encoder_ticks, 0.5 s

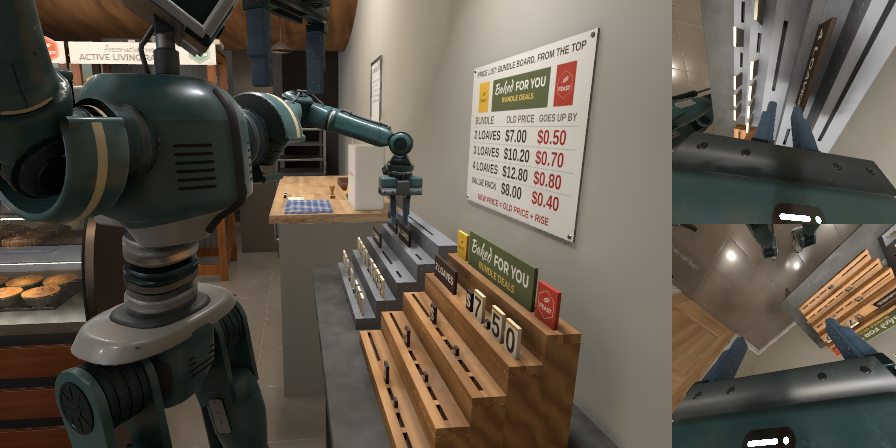R joints 144 29 -97 104 -39 98 -104, 301 -81 1343, 0 0 -100, 0 100 0, 110. L joints 55 115 -73 103 101 -72 -72, 238 591 1039, 0 -1 -100, 87 49 0, 22. Torso joints 492. Base. Camera 571 -542 1288, -41 89 -22, 91 42 0
3690,2382,945,3234,1601,3163,861,110,2672,3356,1214,3225,3197,1232,1233,22,492,0,0,2048

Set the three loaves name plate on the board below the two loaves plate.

3690,2382,945,3232,1601,3165,860,110,2716,3380,1076,3010,3270,1274,959,22,491,0,0,2048
